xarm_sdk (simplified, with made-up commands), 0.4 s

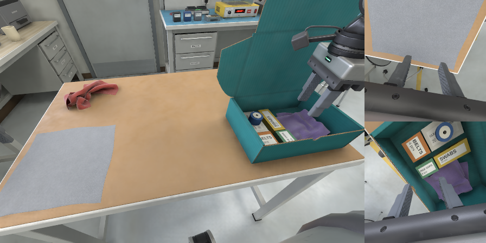R 304 -403 155, -1 0 -100, 91 -41 -1, 49. L 417 304 111, 0 0 -100, -99 12 0, 50. Base. Head -17 46. Camera 117 -24 393, 67 -21 -72, -30 -96 0
right.set_servo_cartesian([304.2, -403.1, 155.3, -179.2, 0.2, 65.8])
right.set_gripper_position(379)
left.set_servo_cartesian([416.6, 304.3, 110.9, -179.8, 0.1, -96.7])
left.set_gripper_position(388)
base.move(0.0, 0.0, 0.0)
head.move(-17.2, 45.9)

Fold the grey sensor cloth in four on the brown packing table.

right.set_servo_cartesian([309.9, -321.0, 153.3, -179.3, 0.2, 70.9])
left.set_servo_cartesian([410.4, 309.0, 109.2, -179.8, 0.1, -96.7])
base.move(-0.1, 0.0, 0.0)
